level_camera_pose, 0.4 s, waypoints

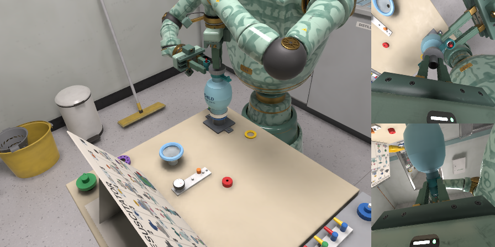R 21 505 900, 60 2 -80, 80 -1 60, 21. L 54 463 856, 0 100 0, 32 0 95, 20. Base. Camera 712, -6 63 77, 100 10 0
R505626475560502420580499560021 L514616464500600500532500595020 B500500500

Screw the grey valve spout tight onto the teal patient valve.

R505626475560502420580499560000 L513616464500600500589500546000
